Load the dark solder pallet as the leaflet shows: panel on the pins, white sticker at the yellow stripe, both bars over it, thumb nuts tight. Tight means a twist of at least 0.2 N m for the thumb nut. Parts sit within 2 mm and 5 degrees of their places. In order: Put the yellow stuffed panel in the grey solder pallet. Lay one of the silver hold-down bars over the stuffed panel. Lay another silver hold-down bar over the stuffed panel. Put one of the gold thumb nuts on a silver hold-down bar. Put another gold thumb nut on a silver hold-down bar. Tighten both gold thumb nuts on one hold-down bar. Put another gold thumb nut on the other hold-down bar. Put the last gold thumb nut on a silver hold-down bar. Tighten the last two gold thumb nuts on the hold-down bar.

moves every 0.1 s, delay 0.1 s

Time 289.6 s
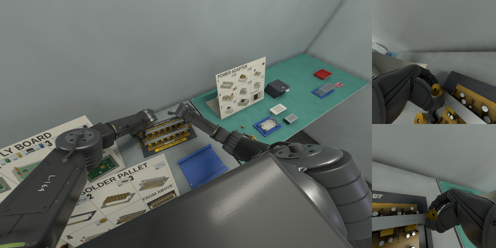C556 R498662373500600500527500596019t512522604i520553605m505555605r492534548l482534544e550612300 L429662342500600500600500501034t513484604i520438605m506437605r492466555l482467550e428579282

Ri499496499r500501499l500501499
Rt503512497m500494498
Rt502510497i499497499m500495498 Lt500498500i500502500m500502500
Rt501504499i500498499m500498499 L499499499t500492500i500507500m500508500
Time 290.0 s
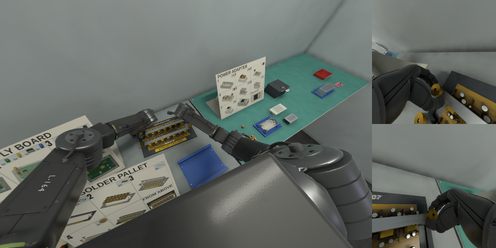C556 R498662373500600500528500596019t512522604i520553605m505555605r492535548l482535543e549612300 L429662342500600500600500501034t513484604i520438605m506437605r492466555l482467550e428579282

R500499499500501500500t500499500i501500500m500501500r500499501l500499501 L498499500t500494500m500506500
Rt500499500i500501500 L498499500501501500500t500495499i500502500m500502499r500500499
R500499499500499500500t500499500i500502500m500502500 Lt500491498i499503499m500503499r500500498l500500498
R500499499500480500500t500498500i500503500m500502500 Lr500500497l501500498
